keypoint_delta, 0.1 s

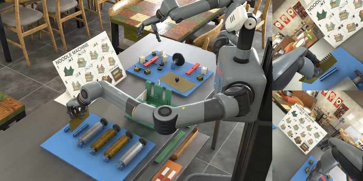R 69 869 1681, 0 100 0, -90 0 43, 96, tips 17 -13 122, 29 106 123, 6 107 125, -18 107 121. L -269 1059 1253, 0 100 0, 82 0 -57, 0, tips 17 -38 123, 24 -53 124, 6 -52 125, -13 -51 121. Base. Camera 1172, 0 59 81, 100 0 0

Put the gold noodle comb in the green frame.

R500500500t500500500 L500482500500500500500500500t503482492i499510495m500507497r500502499 B500500500
